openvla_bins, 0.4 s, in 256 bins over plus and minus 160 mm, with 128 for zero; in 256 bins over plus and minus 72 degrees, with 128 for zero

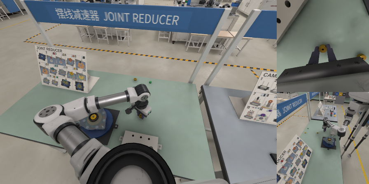R 16 150 672, 0 66 75, -75 -50 43, 25. Base. Head -9 49. Camera 1421, 0 -66 -75

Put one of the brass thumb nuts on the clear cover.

122 123 117 128 122 121 0 128 128 128 128 128
